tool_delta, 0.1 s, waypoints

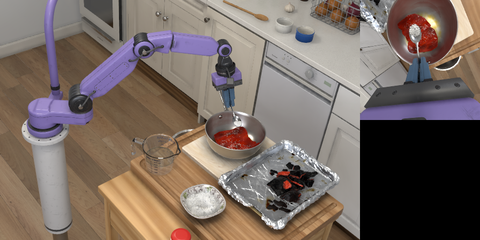R 239 1130 1505, 20 98 -10, -94 16 -29, 8. Camera 1324, 3 63 78, 100 -6 0

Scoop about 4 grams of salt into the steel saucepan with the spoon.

R518503480515462507492
